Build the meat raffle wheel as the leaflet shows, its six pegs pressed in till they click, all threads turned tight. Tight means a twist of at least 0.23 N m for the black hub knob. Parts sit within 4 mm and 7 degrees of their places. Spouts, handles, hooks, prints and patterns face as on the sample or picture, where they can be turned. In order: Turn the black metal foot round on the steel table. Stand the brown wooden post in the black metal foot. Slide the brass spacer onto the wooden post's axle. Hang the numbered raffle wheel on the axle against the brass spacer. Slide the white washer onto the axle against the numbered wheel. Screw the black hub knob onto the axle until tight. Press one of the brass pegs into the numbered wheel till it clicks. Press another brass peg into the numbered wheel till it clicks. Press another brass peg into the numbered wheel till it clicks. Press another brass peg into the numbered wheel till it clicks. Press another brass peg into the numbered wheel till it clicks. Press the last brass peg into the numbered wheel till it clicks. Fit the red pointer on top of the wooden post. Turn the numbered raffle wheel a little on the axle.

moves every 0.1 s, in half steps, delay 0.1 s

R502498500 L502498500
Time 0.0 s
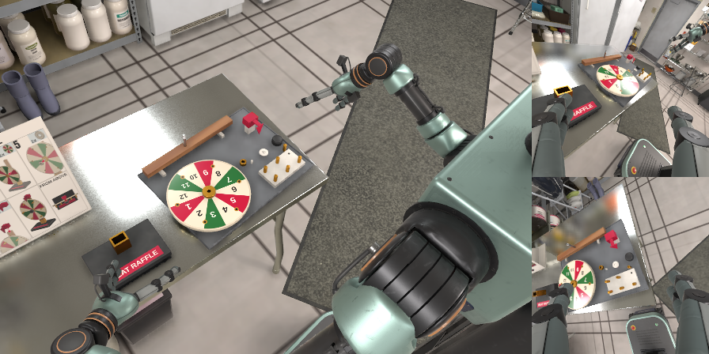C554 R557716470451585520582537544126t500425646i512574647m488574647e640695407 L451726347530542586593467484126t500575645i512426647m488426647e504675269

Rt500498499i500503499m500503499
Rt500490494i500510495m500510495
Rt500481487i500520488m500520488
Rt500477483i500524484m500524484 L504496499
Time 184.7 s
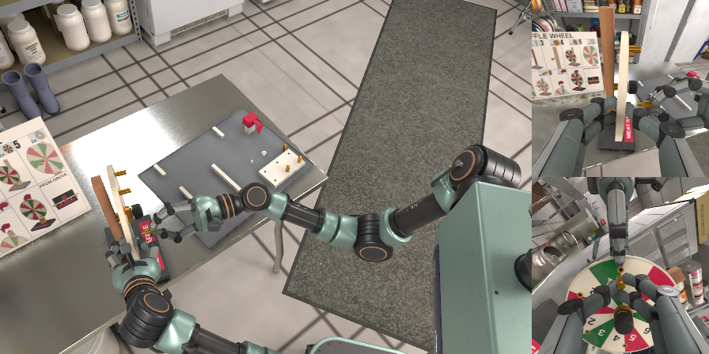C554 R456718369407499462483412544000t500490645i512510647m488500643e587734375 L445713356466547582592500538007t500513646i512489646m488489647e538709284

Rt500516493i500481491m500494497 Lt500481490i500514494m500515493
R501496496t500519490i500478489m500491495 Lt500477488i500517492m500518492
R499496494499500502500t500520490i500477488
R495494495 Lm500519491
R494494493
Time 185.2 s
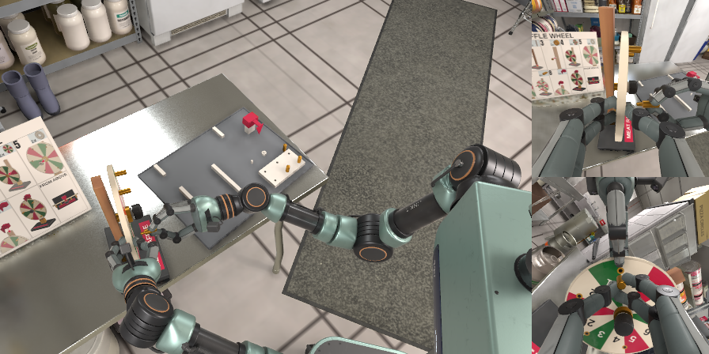C554 R456718368407498462484412544000t500491645i512510647m488498642e587734374 L445713356466547581592500538006t500512645i512489646m488489647e538709284

R494494493500500502500
R494498493
R492498494
R492496494
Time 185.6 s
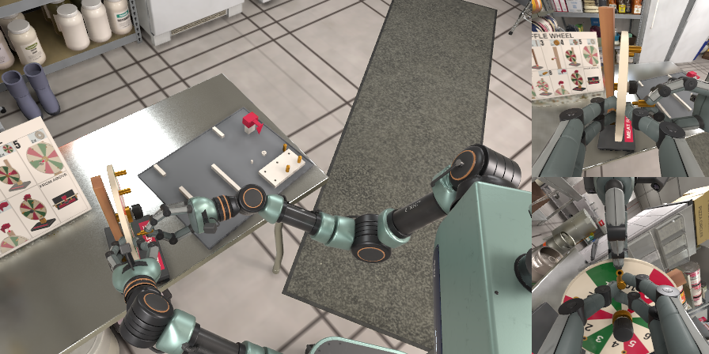C554 R454717367407497462484412544000t500491645i512510647m488498642e586733374 L445713356466547581592500538006t500512645i512489646m488489647e538709284

R495496495
R495496495
R495496495
R495496495
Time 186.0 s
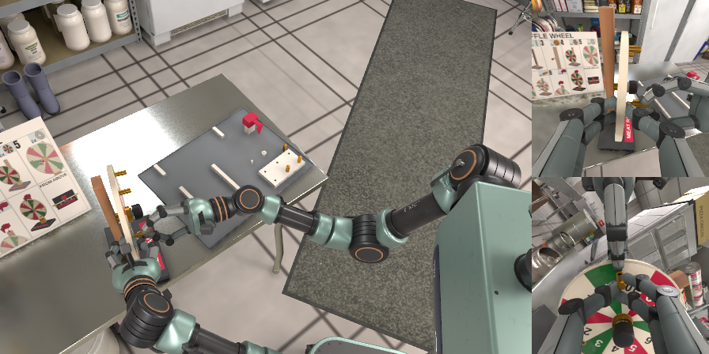C554 R453717366408497462484412544000t500491645i512510647m488498642e584733373 L445713356466547581592500538006t500512645i512489646m488489647e538709284

R495498497 L504496499
R495498497 L506496501
R497498497 L509496502
R495498495 L513498503
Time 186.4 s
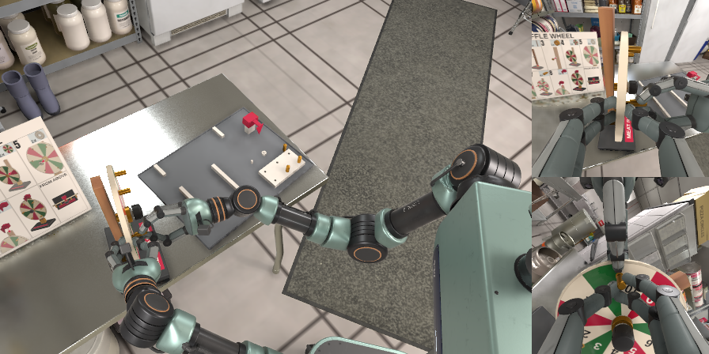C554 R451717366408497462484412544000t500491645i512510647m488498642e583732373 L445713356466547581592500539006t500512645i512489646m488489647e538709284

R494498493 L513498503
R494498493 L514498505
R492498494 L514496505i500519491
hold
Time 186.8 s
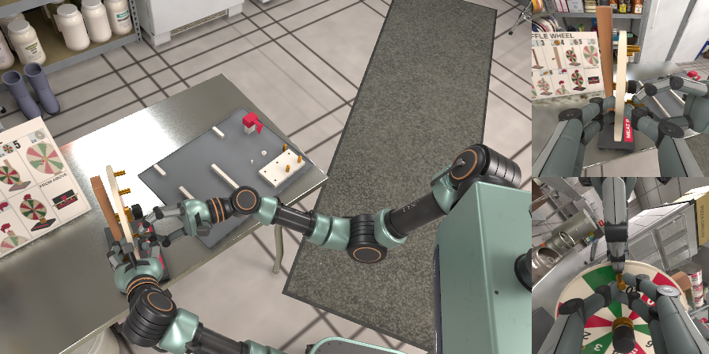C554 R451717365408497462484412544000t500491644i512510647m488498642e582732373 L446713356465547581592501539006t500511645i512487647m488488647e539710285

Lt500481490i500521491m500522490
L507496503
L504496501
L504496501
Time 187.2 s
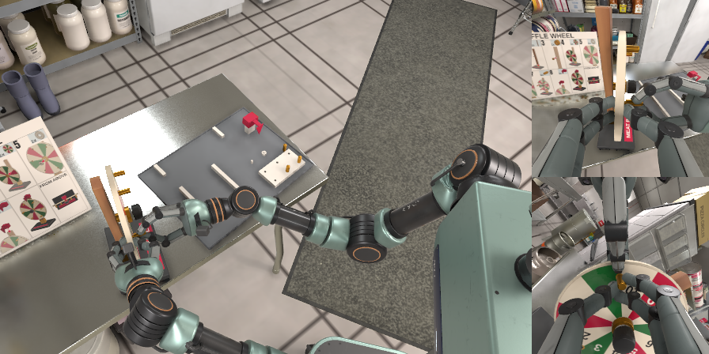C554 R450717365408497462485412544000t500491644i512510647m488498642e582732373 L446713356465547581592501539006t500510645i512487647m488487647e539710285

R497498497 L504496501
L504496501
hold
hold
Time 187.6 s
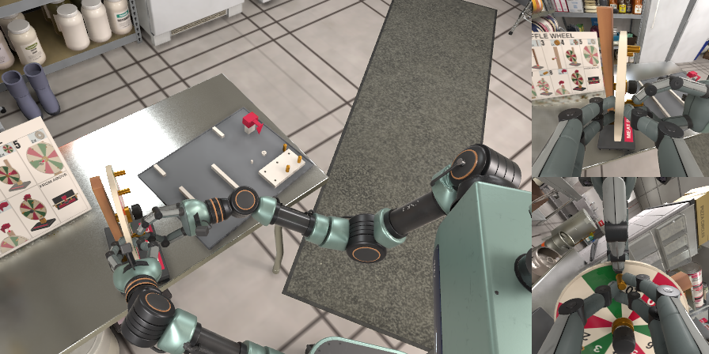C554 R450717365408497462485412544000t500491644i512510647m488498642e582731373 L445713356466547581592500539006t500511645i512488647m488488647e538709284

R501498496 Lt500490496i500511496m500511496
L506496499t500500499i500501500m500501500
R501500496 Lt500501500i500499500m500499500
R501500498t500518491i500476487 L507496496t500502500i500497500m500497500
L507496496t500503499i500497499m500497499
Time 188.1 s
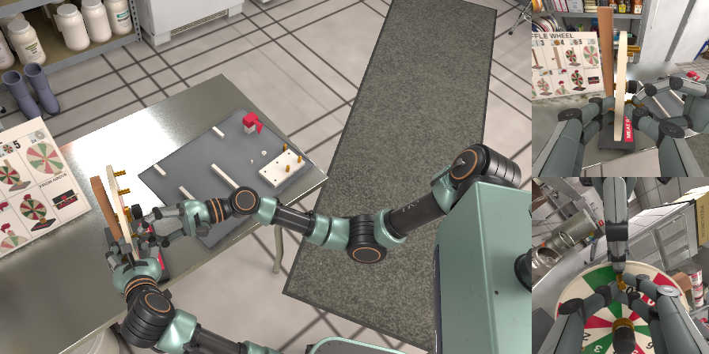C554 R450717365408497462485412544000t500491644i512510647m488498642e582732372 L445713356466547581592500539009t500512645i512486647m488486648e538709284

R503500497 L507496496t500508500i500493499m500493499
L508496498t500516500i500484499m500485498
L508496500t500519501i500481500m500481499
L509496502i500487500m500487500
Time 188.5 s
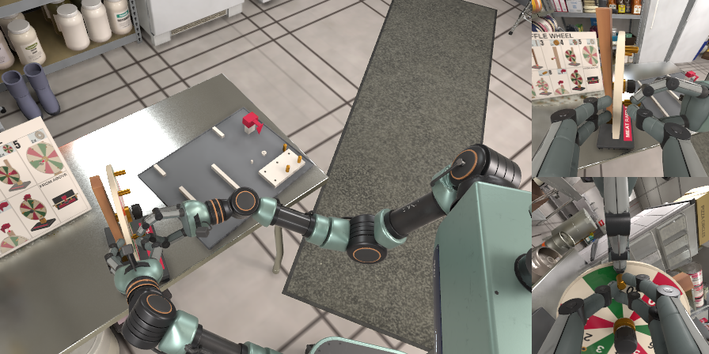C554 R450718365407497462484412544000t500491645i512510647m488497642e582732372 L446713355466547582592500538025t500520645i512478647m488478647e539710284

L509498502t500508500i500495500m500494500
L511498502
L511498502
L509498502
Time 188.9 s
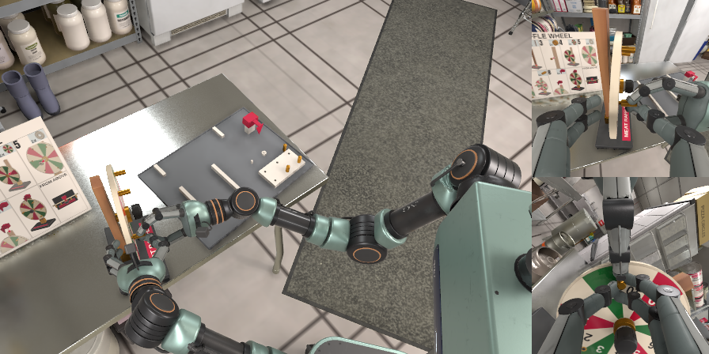C554 R450718365407497462484412544000t500491645i512510647m488497642e582732372 L448713356466547581592500538051t500534646i512466647m488466647e540711285

L507498503
L505500505
L504500507
L500504510
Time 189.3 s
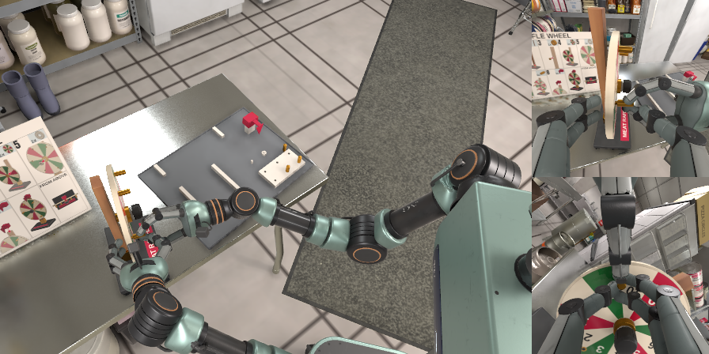C554 R450718365407497462484412544000t500491645i512510647m488497642e582732372 L449713356466547582592500538052t500535645i512466647m488466647e540711285

L497506513
R502498500 L497506513
L496504511
L498504509
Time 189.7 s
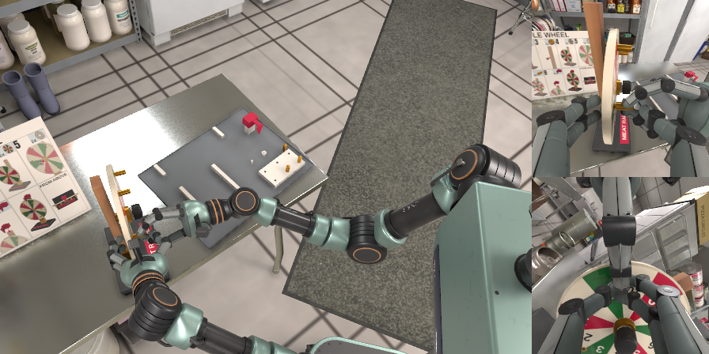C554 R450718365407497462484412544000t500491645i512510647m488497642e582732372 L448715359466547582592500538052t500535645i512466647m488466647e540710287

L499502506
hold
hold
hold
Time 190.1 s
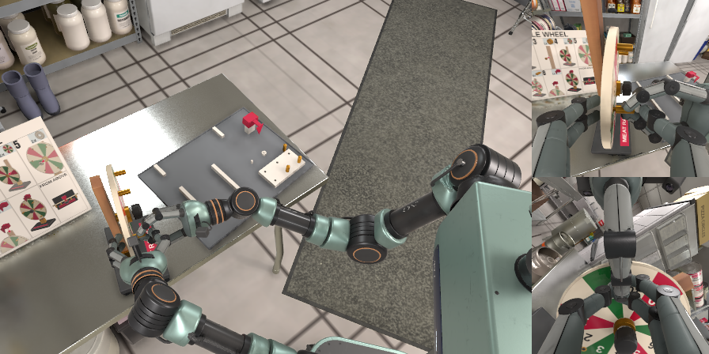C554 R450718365407497462484412544000t500491645i512510647m488497642e582732372 L447715361466547582592500538052t500535645i512466647m488466647e540709287

hold
hold
L504498501
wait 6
Rt500523487i500471484m500489494 L500498498t500495500i500505500m500505500
Rt500525486i500470483m500488493
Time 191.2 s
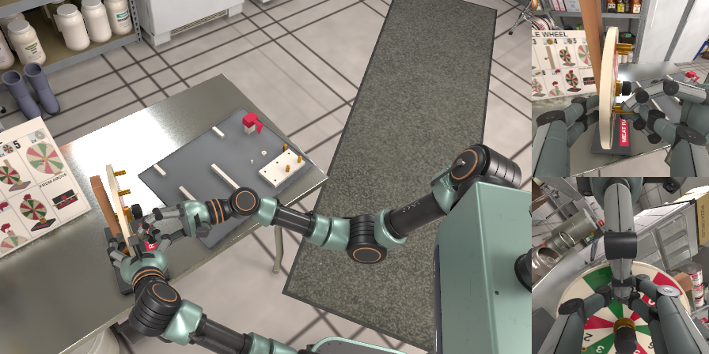C554 R450718365407497462484412544000t500491645i512510647m488497642e582732372 L448715361466547582592500538052t500535645i512466647m488466647e540709287

L500498498t500495500i500505500m500505500
R500498498 L500498498t500495500i500505500m500505500
L500498498t500495500i500505500m500505500
R500496498 Lt500499500i500502500m500501500
